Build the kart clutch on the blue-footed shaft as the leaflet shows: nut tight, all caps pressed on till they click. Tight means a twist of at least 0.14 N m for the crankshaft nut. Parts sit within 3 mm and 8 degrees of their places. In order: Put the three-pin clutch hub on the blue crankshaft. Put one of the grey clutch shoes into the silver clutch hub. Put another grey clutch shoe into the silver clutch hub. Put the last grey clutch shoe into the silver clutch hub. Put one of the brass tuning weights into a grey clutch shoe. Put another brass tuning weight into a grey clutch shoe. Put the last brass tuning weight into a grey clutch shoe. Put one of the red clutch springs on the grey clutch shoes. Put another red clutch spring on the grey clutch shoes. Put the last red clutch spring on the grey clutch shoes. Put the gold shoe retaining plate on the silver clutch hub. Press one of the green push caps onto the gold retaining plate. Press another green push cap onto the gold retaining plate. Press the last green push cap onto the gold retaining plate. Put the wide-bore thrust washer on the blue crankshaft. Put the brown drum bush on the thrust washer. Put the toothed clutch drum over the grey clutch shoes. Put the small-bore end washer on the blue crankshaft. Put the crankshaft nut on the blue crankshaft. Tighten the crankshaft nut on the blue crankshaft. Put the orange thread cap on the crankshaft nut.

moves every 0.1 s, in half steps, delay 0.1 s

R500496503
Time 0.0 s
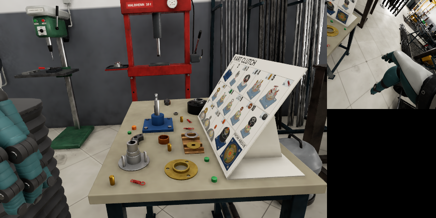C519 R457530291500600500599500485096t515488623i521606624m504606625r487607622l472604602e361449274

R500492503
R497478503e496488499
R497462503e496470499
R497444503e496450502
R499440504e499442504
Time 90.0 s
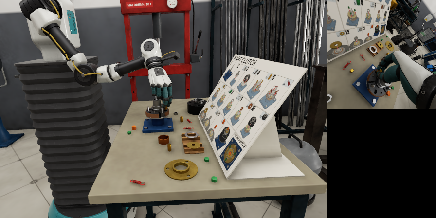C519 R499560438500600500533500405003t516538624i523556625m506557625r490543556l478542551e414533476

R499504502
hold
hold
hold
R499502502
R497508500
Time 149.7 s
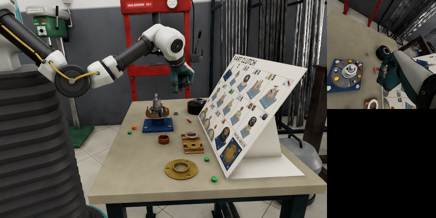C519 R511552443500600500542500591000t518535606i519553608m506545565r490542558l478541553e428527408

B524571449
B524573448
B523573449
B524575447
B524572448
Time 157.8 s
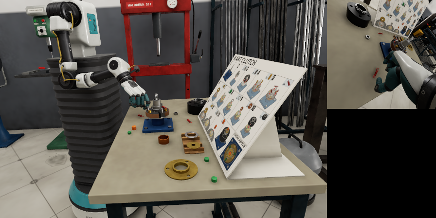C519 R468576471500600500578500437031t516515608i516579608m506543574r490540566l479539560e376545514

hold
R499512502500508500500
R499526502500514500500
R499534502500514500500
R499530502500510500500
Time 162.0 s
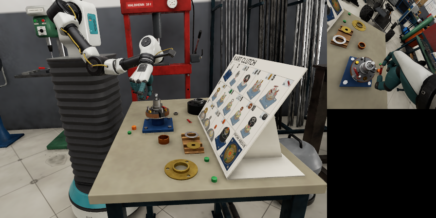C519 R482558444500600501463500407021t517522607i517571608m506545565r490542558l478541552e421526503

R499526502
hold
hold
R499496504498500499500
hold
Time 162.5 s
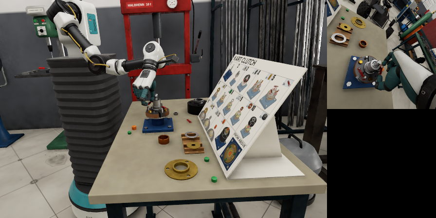C519 R482562443500600500463500407021t517522607i517571608m506545565r490542558l478541552e421526504

hold
R499500502500510500500
R499502502500518500500
R497504503500522500500
R497504503500516500500
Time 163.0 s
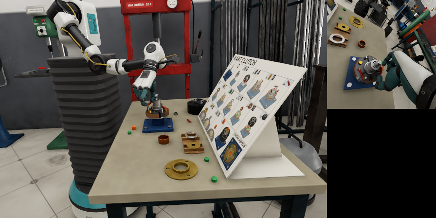C519 R482563444500600500456500410021t517522607i517571608m506545565r490542558l478541552e423524504

R497506503500510500500
R499506502
R497504503
hold
hold
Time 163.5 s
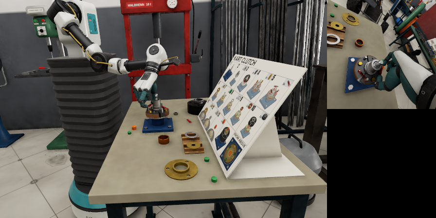C519 R482565444500600500450500413021t516522607i517571607m506545565r490542558l478541552e423524504

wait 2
R499496502
hold
R499498502500504500500
R497500503500506500500
R497502503
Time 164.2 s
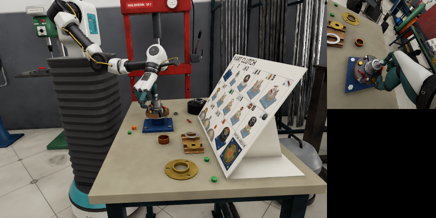C519 R482565444500600500449500414021t516522607i517571607m506545565r490542558l478541552e424523504

R496504502
R497506500
R496506502
R499504502
hold
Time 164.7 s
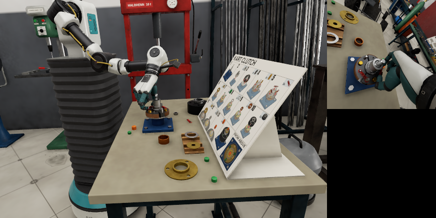C519 R482567444500600500448500414021t516522607i517571607m506545565r490542558l478541552e424523504

hold
hold
Rt500502499i500498499
Rt501500500i500499500
Rt500498500i500502500
Rt498495500i499505500
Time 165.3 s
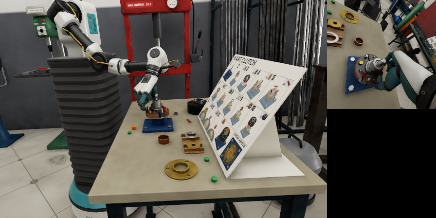C519 R482567444500600500448500414022t517521607i517572608m506545565r490542558l478541552e424523504

Rt498492502i499508501m500499502r500500502l500500502
R497496503t499494502m500499505r500499504l500499504
Rm500499507
Ri500501500m500500506r500500504l501498503
R497488503t501500500m500500504l501499503
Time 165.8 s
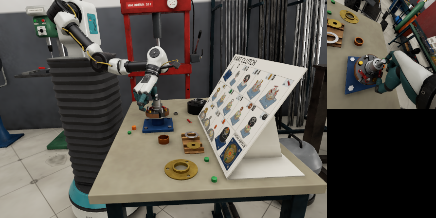C519 R482567444500600500448500414032t515514609i516579608m506543572r490541562l478540556e424523504

R499474502r500500502l501499503
R499454502t501501499m500500501r500500502
R499434502m500500501
R499422504
R499416504r500499501
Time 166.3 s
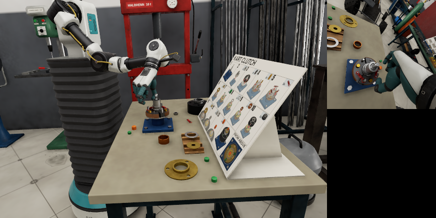C519 R482555444500600500448500414031t516515608i516579608m506543574r490541565l479539559e425522503

R500424503
R499436502
R499458502
R497478503
hold
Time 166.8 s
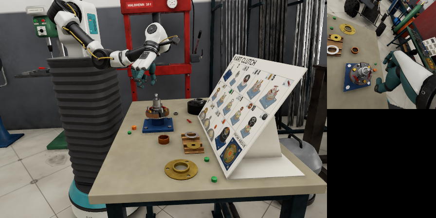C519 R482544444500600500448500414031t516515608i516579608m506543574r490540566l479539559e427519502

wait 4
R497496503
hold
hold
B500499501
B499494506
B497487514
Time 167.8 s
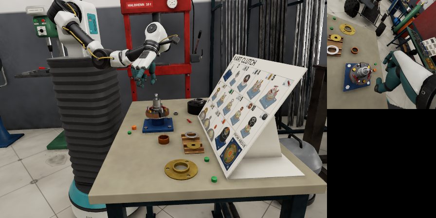C519 R482544444500600500449500414031t516515608i516579608m506543574r490540566l479539559e427520501

B495479523
B494472530
B494465536
R497498497 B493461540
B492456545
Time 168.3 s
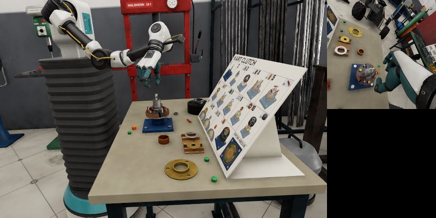C519 R490544442500600500459500409031t516515608i516579608m506543574r490540566l479539559e429520493

B492454547
B492452550
B491452550
B491453549
B492454548
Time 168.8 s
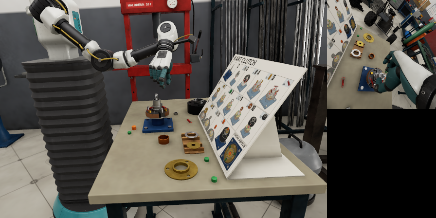C519 R503544440500600500475500403031t516515608i516579608m506543574r490540566l479539559e434519480

B493458544
B493463538
B493467534
B495475526
B496482519
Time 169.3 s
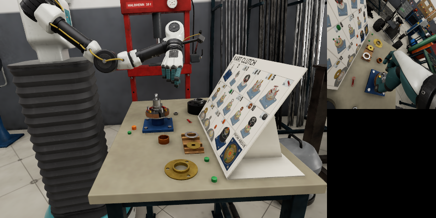C519 R513544440500600500489500401031t516515608i516579608m506543574r490540566l479539559e439520471

B498489512
hold
hold
hold
hold
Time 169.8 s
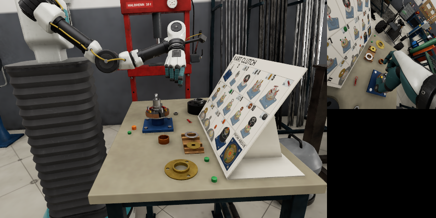C519 R514544441500600500490500400031t516515608i516579608m506543574r490540566l479539559e440520469

hold
hold
hold
hold
hold
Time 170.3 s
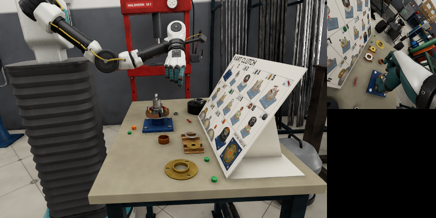C519 R514544440500600500490500400031t516515608i516579608m506543574r490540566l479539559e440520469

R502514507500492500500
R507536514500484500500
R512560520500476500500
R518570525500470497500
R521584528498466499500
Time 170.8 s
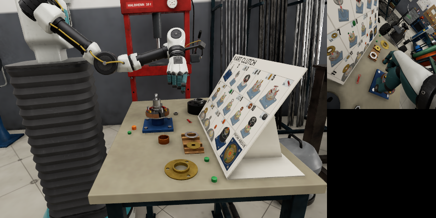C519 R517554443499600500504500400031t516515608i516579608m506543574r490540566l479539559e437523471

R522588529500462500500
R519582527501466498500
R516570524501470498500
R510554516500480497500
R504540508
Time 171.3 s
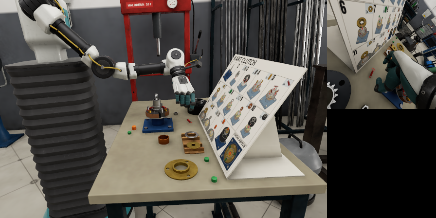C519 R521573449499600500529500404031t516515608i516579608m506543574r490540566l479539559e433526473

R499522504
R499506502
hold
hold
hold
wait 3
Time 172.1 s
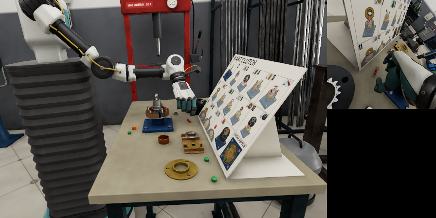C519 R522576449500600500530500405031t516515608i516579608m506543574r490540566l479539559e433526473

hold
R500510500500502500500
R501526498500504500500
R500534500
R499530502
R499524502
R499520502
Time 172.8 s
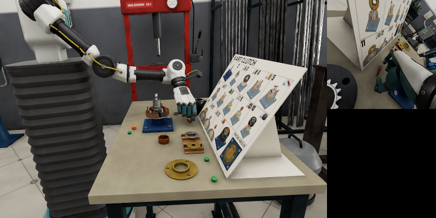C519 R522583449500600500529500404031t516515608i516579608m506543574r490540566l479539559e435524474

R497512500
hold
hold
R496496502t500504499i500495499
R497494500t500505499
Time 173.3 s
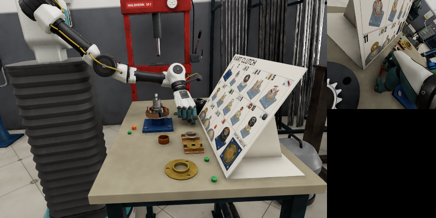C519 R522585449500600500529500404030t516516607i516578608m506543574r490540566l479539559e435524474

R499492502
R499492502t501505500i501495500
hold
Ri501495500
Rt500498500i500499500
Rt499501499i500497499m500500498r500501498l500500499
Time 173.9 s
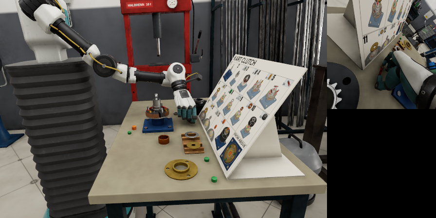C519 R522585449500600500529500404021t517521607i517571608m506543574r490540566l479539559e435524474

Ri500497498m500500497r500500497l501500497
Rt500504499i500495499m500500497r500500497
Ri501495499m500500497r500500497l501500497
R497490500m500500497r500500497
R497478500m500500497r500500497l500500498
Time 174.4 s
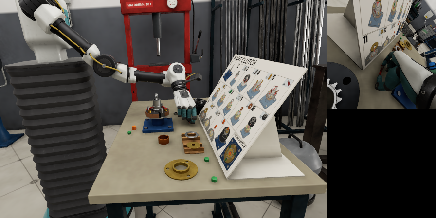C519 R522585449500600500529500404021t516521607i517571608m506543570r490540562l479539556e435524474

R497456500m500500497r500500497l500501498
R499432502500496500500
R497410500500486500500m500500497r500501498l500501499
R494390500500474500500
R490376497500462500500
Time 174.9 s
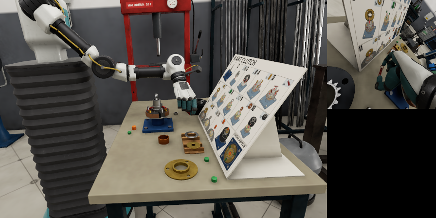C519 R522569449500600500537500407021t516521607i517571608m506543565r490541558l479540553e432527472

R482368493500456500500m500501499r500501499l500501499
R469384484500448500500
R451412474500440500500
R430444462500432500500
R412470452500426500500
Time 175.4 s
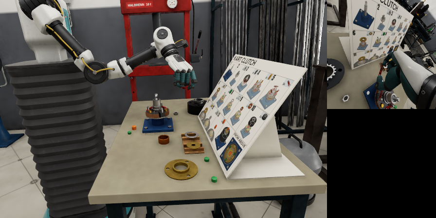C519 R514545444501600500573500432022t516521607i517571608m506544564r490542558l478541552e423533458

R409488452500430500500
R421498460500440500500
R436502470502450501500
R447512476502448501500
R460530482502440501500
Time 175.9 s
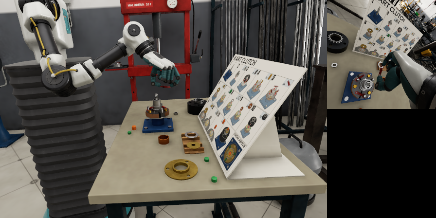C519 R497544435501600499596499471022t516521607i517571608m506544564r490542558l478541552e400525417

R472546490502438501500
R484556494503446500500
R494558498503462500500
R500558500503478500500
R502548501
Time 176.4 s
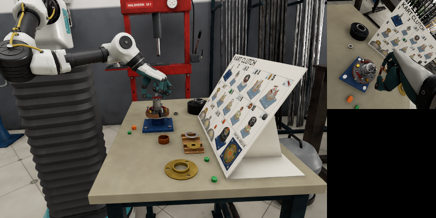C519 R492556432500600500599500513022t516521607i517571608m506544564r490542558l478541552e391512403

R502526501
R502508501
hold
hold
hold
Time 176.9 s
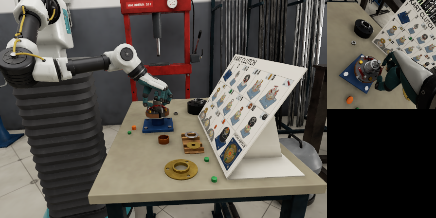C519 R492561432500600501599500515022t516521607i517571608m506544564r490542558l478541552e390515405

hold
hold
R502498501
hold
hold
R500498503
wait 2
R500504503
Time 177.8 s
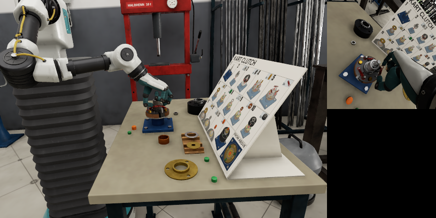C519 R492562432500600500599500515022t516521607i517571608m506544564r490542558l478541552e391516406

R500510503500496500500
R500514503
R499512502
hold
R499502502
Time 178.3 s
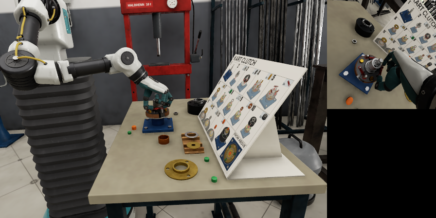C519 R492564432500600501599500517022t516521607i517571608m506544564r490542558l478541552e390518407

R500498503
hold
hold
R500500503
R500502503
R499504502
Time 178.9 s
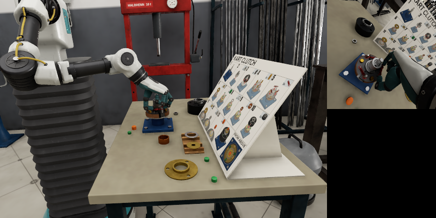C519 R492565432500600501599500517022t516521607i517571608m506544564r490542558l478541552e390518408

R499504502
R499508502
R500508503
hold
hold
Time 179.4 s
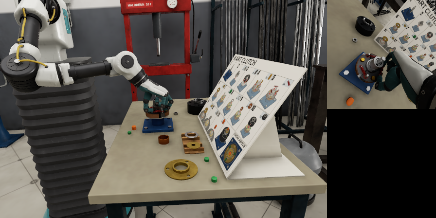C519 R492567432500600501599500517022t516521607i517571608m506544564r490542558l478541552e390520409

hold
Rt501503499i500496498r500501500
Rt500501500i500499500r500501500
Rt500499500i500501500r500499500
Rt498497500i500503500r500499500
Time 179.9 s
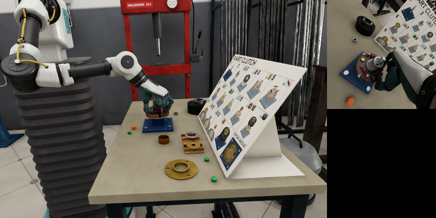C519 R492567432500600501599500517022t517521607i517571608m506544564r490542558l478541552e390520409

Rt499495500i500506500
Rt499494502i499508502m500499504r500500503l501498502
Rm500499507r500500504l501498503
Ri499503501m500499507r500499503l501498503
R499494502m500500505r500500502l500500505
